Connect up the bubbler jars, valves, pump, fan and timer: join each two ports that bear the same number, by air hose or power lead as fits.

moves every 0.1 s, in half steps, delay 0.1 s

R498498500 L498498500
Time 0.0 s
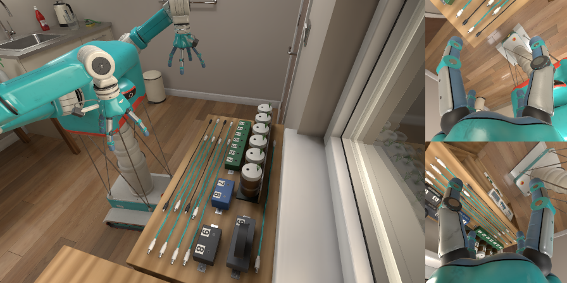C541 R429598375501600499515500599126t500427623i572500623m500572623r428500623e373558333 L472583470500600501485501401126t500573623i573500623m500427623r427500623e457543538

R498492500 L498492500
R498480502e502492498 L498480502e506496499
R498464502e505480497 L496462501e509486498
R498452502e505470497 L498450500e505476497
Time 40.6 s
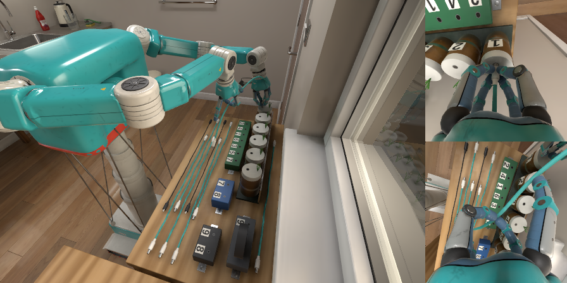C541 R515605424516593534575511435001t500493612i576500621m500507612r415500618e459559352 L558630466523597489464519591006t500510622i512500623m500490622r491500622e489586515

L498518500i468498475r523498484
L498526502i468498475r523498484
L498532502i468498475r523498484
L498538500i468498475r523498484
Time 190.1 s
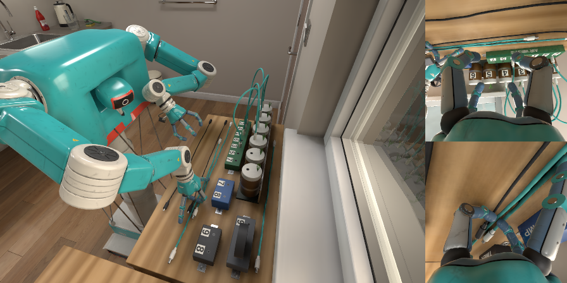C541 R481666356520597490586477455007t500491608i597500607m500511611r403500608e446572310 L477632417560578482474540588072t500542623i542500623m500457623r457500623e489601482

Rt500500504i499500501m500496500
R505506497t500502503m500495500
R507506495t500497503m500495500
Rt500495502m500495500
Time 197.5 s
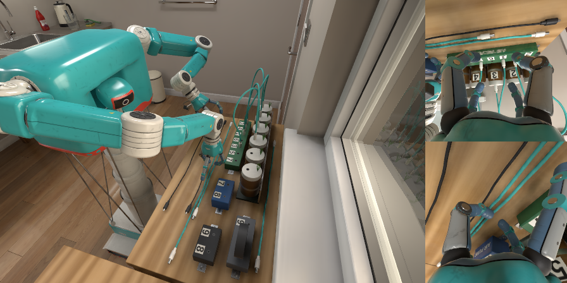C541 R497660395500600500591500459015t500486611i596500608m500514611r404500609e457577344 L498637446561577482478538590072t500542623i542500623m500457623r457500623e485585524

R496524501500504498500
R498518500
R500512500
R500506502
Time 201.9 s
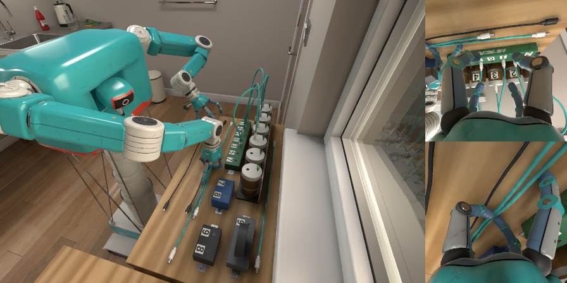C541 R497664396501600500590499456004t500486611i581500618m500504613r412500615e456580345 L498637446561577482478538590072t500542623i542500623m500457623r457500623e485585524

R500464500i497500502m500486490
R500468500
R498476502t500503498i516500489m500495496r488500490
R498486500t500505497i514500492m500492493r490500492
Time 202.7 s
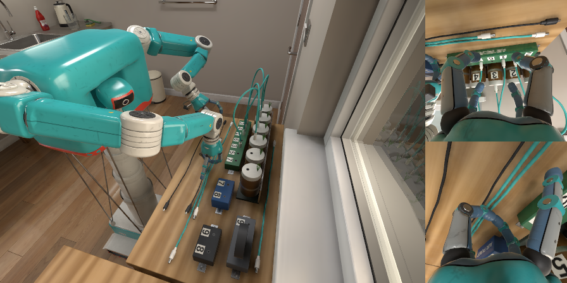C541 R497657395501600500590499457000t500490609i586500616m500498610r412500615e457575343 L498637446561577482478538590072t500542623i542500623m500457623r457500623e485585524

R498496500t500499501i495500503m500502499r505500503
R494490492500498500500t500498501i499500500m500505500r501500500
R490482481500496500500t500497501i509500494m500510501r492500495
R483472465500494500500t500496501i513500491m500513501r489500492
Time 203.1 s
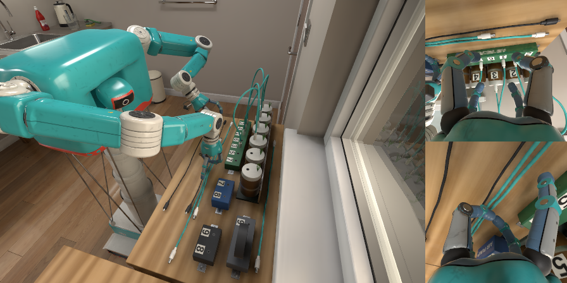C541 R496656394501600500590499457001t500488610i583500618m500502610r416500617e457573340 L498637446561577482478538590072t500542623i542500623m500457623r457500623e485585524

R477464450500490498500i511500492r490500492
R470460434500486498500t500499501m500506501r494500495
R467464421498484498500e479458419
R465474410498484500500e471462418
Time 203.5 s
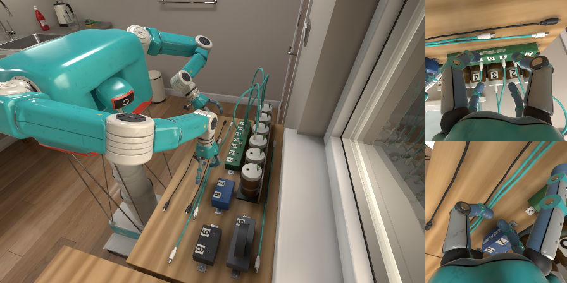C541 R490649382502600500594498465015t500485611i595500609m500513611r405500609e454565325 L498637446561577482478538590072t500542623i542500623m500457623r457500623e485585524

R464484404500484500500i501500499e464472416
R467492402500484498500e455480416
R465498400498484498500e454482424
R465500400498484500500
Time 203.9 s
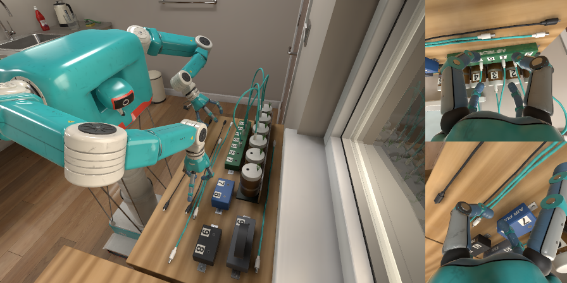C541 R483646362503600500597497477015t500485611i596500609m500514611r404500608e445560307 L498636446561577482478538590072t500542623i542500623m500457623r457500623e485585524

R465502400498484500500
R467504400500486498500 L500494500
R466514404500486498500
R471520418498486500500e452496458
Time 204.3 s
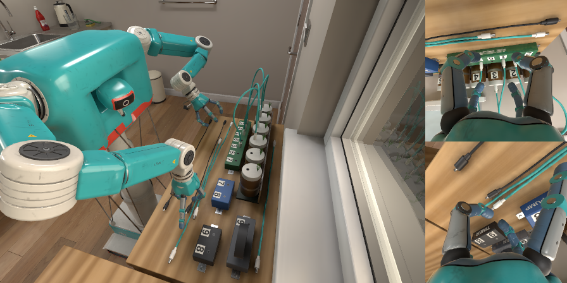C541 R476648340504600500599496488015t500485611i596500608m500514611r404500608e432558292 L498637446561577482478538590072t500542623i542500623m500457623r457500623e485585524

R476522433498488500500
R484516453498492500500
R487512468500494500500
hold
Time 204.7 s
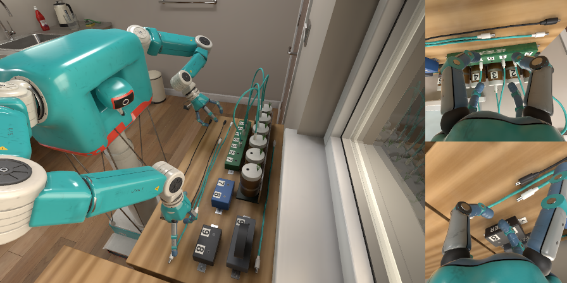C541 R471652328505600500600495496015t500485611i596500608m500514611r404500608e425558287 L498637446561577482478538590072t500542623i542500623m500457623r457500623e485585524

hold
hold
R498498500
hold
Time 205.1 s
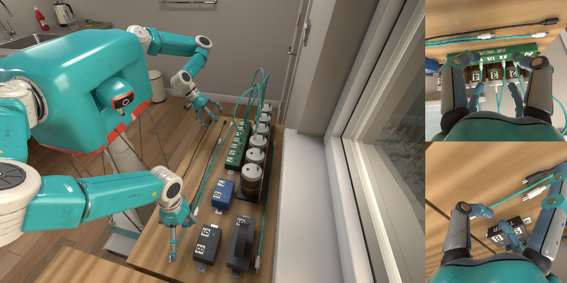C541 R471653326505600500600495497015t500485611i596500608m500514611r404500608e425559287 L498637446561577482478538590072t500542623i542500623m500457623r457500623e485585524

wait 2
R500506500
R500516500
R502528500
R504534501
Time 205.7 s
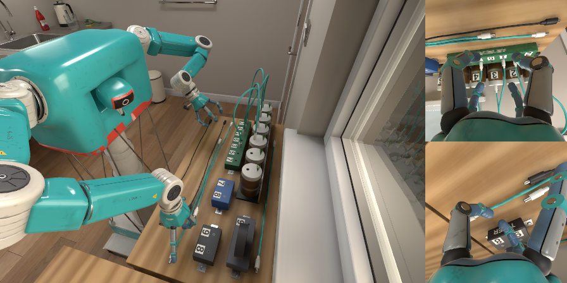C541 R471657326505600500600495496015t500485611i596500608m500514611r404500608e426561288 L498637446561577482478538590072t500542623i542500623m500457623r457500623e485585524

R502536500
R500532500
R500526502
R500520502
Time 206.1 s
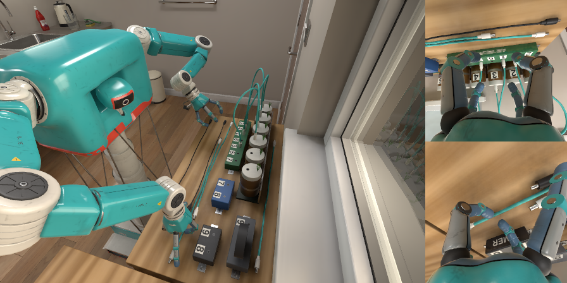C541 R472664326504600500600496496015t500485611i596500608m500514611r404500608e428566289 L498637446561577482478538590072t500542623i542500623m500457623r457500623e485585524

R500512502
R500506500
R500504500
hold
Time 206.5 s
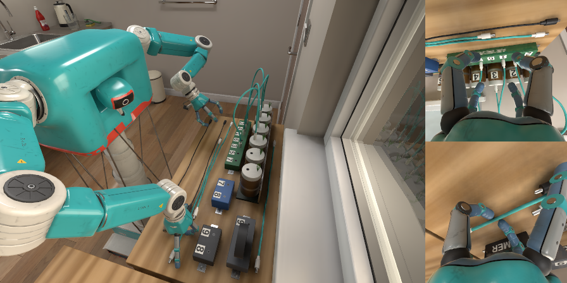C541 R472666327504600500600496496014t500486610i596500608m500514611r404500608e428568290 L498637446561577482478538590072t500542623i542500623m500457623r457500623e485585524

hold
Rt500503501m500496500
hold
Rt500503501m500495500
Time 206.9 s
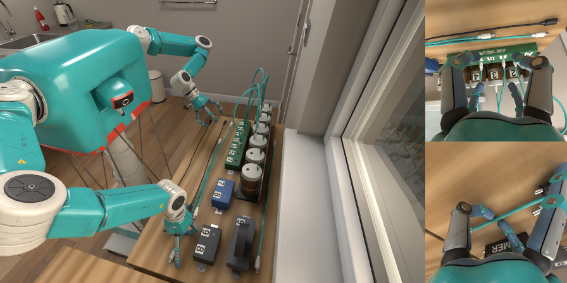C541 R472666327505600500600495496009t500489610i596500608m500511611r404500608e428568290 L498637446561577482478538590072t500542623i542500623m500457623r457500623e485585524

Rt500503501m500496500
Rt500503502m500496501
Rt500503502m500496501
Rt500504501m500495500
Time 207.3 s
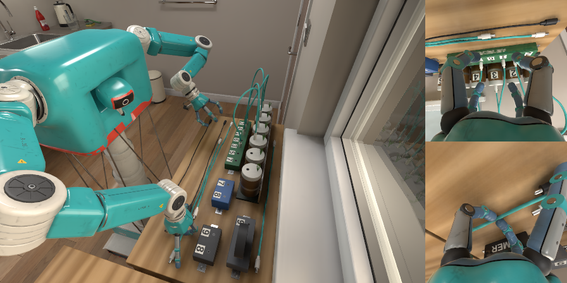C541 R472666327505600500600495496004t500492611i596500608m500508612r404500608e428568290 L498637446561577482478538590072t500542623i542500623m500457623r457500623e485585524

Rt500501499m500497498
Rt500504497i497500502m500492495r503500502
Rt500507495i495500504m500488492r505500504
Rt500508495i495500504m500488491r505500504
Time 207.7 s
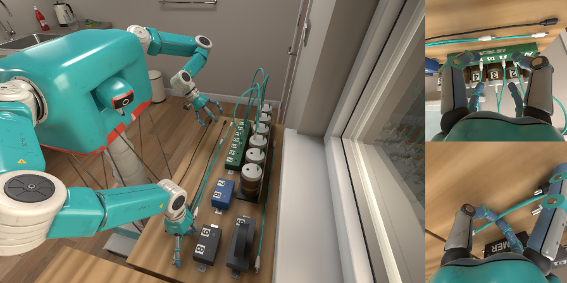C541 R472666327505600500600495496002t500492611i594500610m500508611r406500610e428568290 L498637446561577482478538590072t500542623i542500623m500457623r457500623e485585524

R496504499i495500504r505500504
Ri495500504r505500504
R496502499i495500504r505500504
R496498499i495500504r505500504
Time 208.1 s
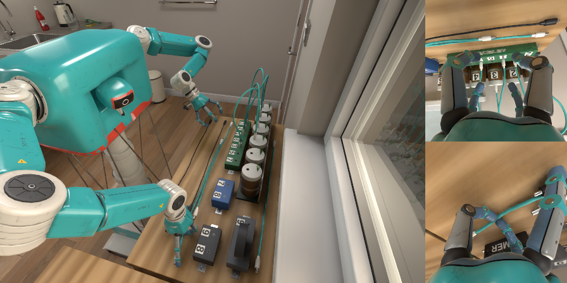C541 R472666327505600500600495496002t500493611i591500612m500508611r408500612e428568290 L498637446561577482478538590072t500542623i542500623m500457623r457500623e485585524

R498492500i495500504
R498482500i494500504r505500504e498484498
R498470500i494500504r506500504e498478498
R500462500i494500504r506500504e495474495
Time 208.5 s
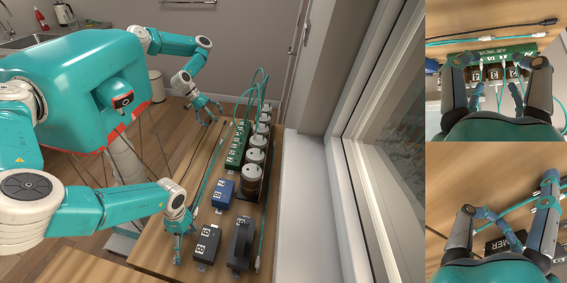C541 R472663326505600500600495496002t500493611i586500617m500508611r413500616e428565289 L498637446561577482478538590072t500542623i542500623m500457623r457500623e485584524

R500466500i494500503r506500504
R498476500i495500503r506500503
R500484500i496500502
Ri496500502r503500502
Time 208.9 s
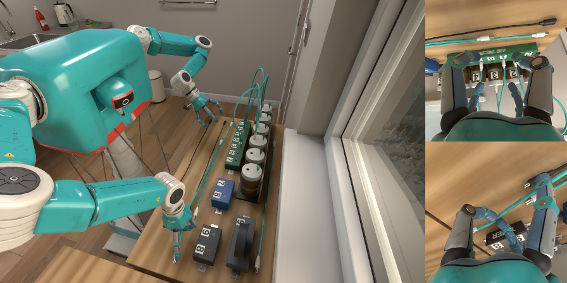C541 R472658326505600500600495496002t500493611i580500620m500508611r420500620e427562288 L498637446561577482478538590072t500542623i542500623m500457623r457500623e485585524

Rr504500502
hold
Ri498500501r501500500
Rr501500500
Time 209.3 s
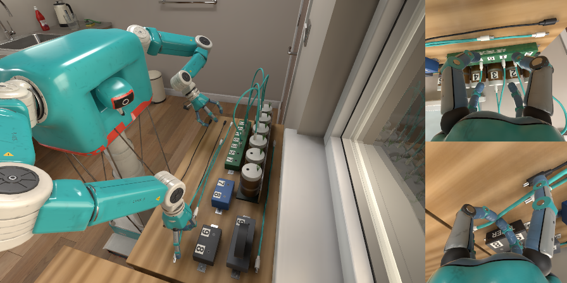C541 R472658326505600500600495496002t500493611i577500621m500508611r423500621e427562288 L498637446561577482478538590072t500542623i542500623m500457623r457500623e485584524

Rr502500501
Rr502500501
R497492503
R496484507
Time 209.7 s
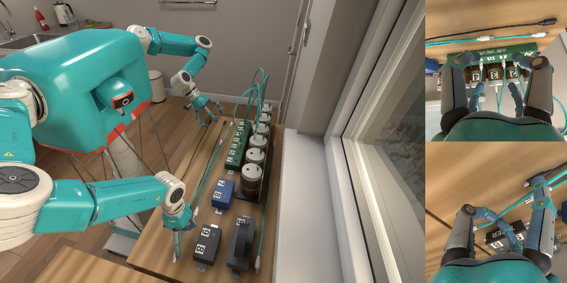C541 R472657327504600500600496496002t500493611i576500622m500508611r424500622e427562288 L498637446561577482478538590072t500542623i542500623m500457623r457500623e485584524

R495470511
R495460515
R492456519500502500500
R485456523500506500500
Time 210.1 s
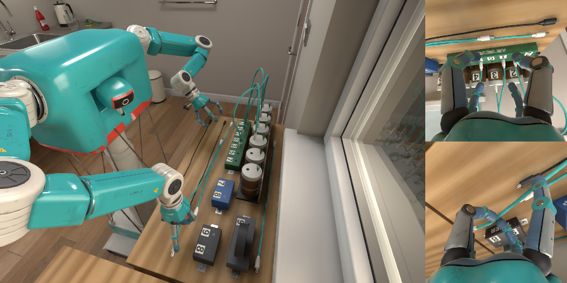C541 R471650330505600500600495496002t500493611i576500622m500508611r424500622e426557288 L498637446561577482478538590072t500542623i542500623m500457623r457500623e485584524

R478462524500510502500
R470472522499514504500
R465490519501518504500
R462504514501520504500e497498497
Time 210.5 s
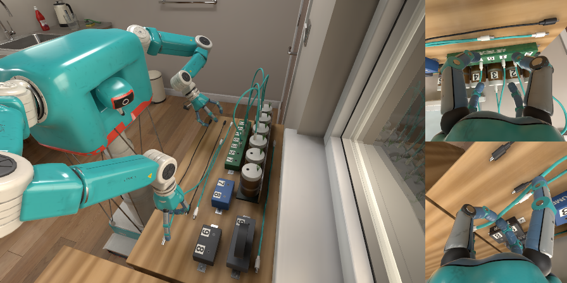C541 R465645334503600500599497486002t500493611i576500622m500508611r424500622e425555287 L498637446561577482478538590072t500542623i542500623m500457623r457500623e485584524

R465518509501518504500
R475528503502514502500
R480540496500512502500
R485544493500510502500
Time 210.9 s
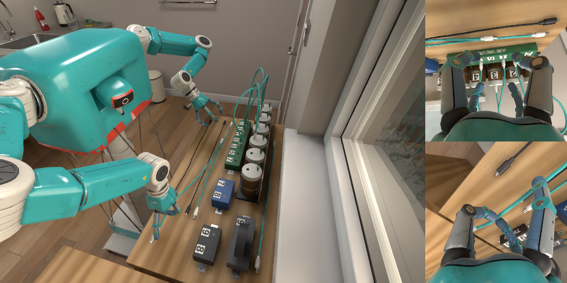C541 R459651335500600500597500474002t500493611i576500622m500508611r424500622e424558287 L498637446561577482478538590072t500542623i542500623m500457623r457500623e485584524

R490542492
R492538492500504500500
R493532494
R495526495
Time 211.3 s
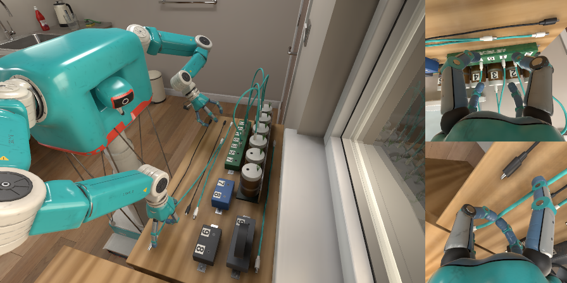C541 R458660333500600500596500471002t500493611i576500622m500508611r424500622e424564287 L498637446561577482478538590072t500542623i542500623m500457623r457500623e485584524

R498516498
R498510498
hold
hold
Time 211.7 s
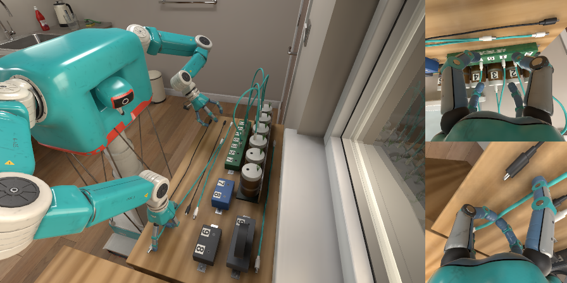C541 R458663333500600500596500471002t500493611i576500622m500508611r424500622e424566287 L498637446561577482478538590072t500542623i542500623m500457623r457500623e485584524

hold
hold
hold
R500496502
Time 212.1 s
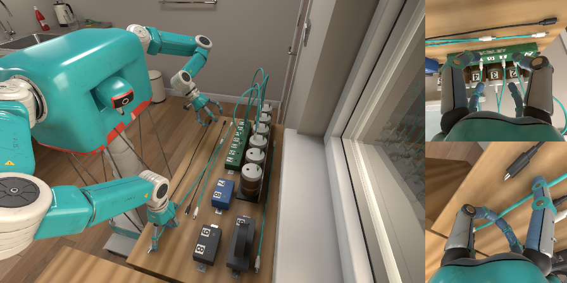C541 R458663333500600500596500471002t500493611i576500622m500508611r424500622e424566287 L498637446561577482478538590072t500542623i542500623m500457623r457500623e485584524

hold
hold
hold
hold
hold
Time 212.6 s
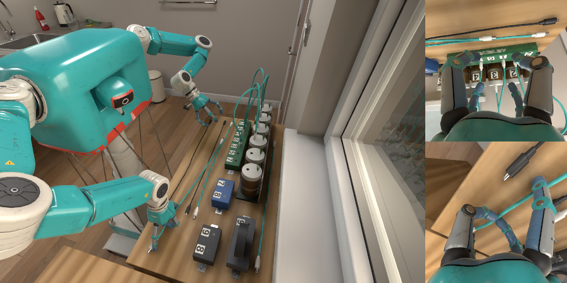C541 R458663333500600500596500471002t500493611i576500622m500508611r424500622e425566287 L498637446561577482478538590072t500542623i542500623m500457623r457500623e485584524

Rt500506495i501500499m500489492r498500499 L493496494
Rt500501498i510500495m500496496r490500495 L485494484
R498494500t500495500i514500492m500504499r483500490 L478494472
R500490500500502500500t500494500i513500492m500506500r485500490 L470492460498498502500
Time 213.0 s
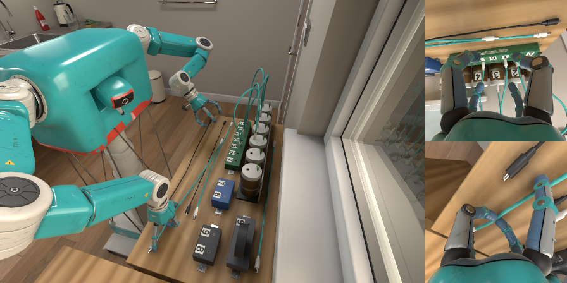C541 R458663333500600500596500471004t500491611i584500618m500509611r415500617e424566287 L496636443561577482478538590072t500542623i542500623m500457623r457500623e486587520

R501480504498504498500t500494501i509500494m500507500r489500491 L459490448495496503500
R502468509499504496500i507500494m500504501r494500495 L452488442
R507460522499506494500t500499500i505500496e507478504 L455486447498498502500e514532419
R512460540498510491500r497500497e522482513 L460486458e510524430
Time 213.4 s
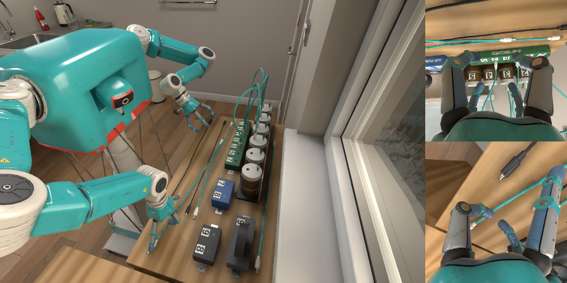C541 R459657335503600500595497468015t500485611i592500612m500514611r406500610e425562287 L487634431560578481475540588072t500542623i542500623m500457623r457500623e489595505

R519468560498510491500r498500498 L469490473498498500500e505518450
R524478573498510491500i503500497 L479492483
R523488571498510491500 L490494492
R521496560499508494500 L497498497500500502500
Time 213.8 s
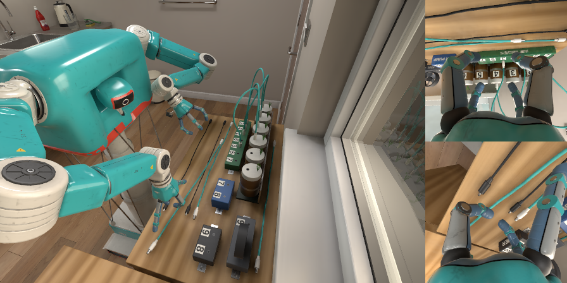C541 R463653349509600497592490461015t500486611i595500610m500514611r404500609e433563294 L482633427560578481474541588072t500542623i542500623m500457623r457500623e490597497

R515500542499506496500i503500498 L498498500
R506502526
R501500513i502500498
R499498504500500498500
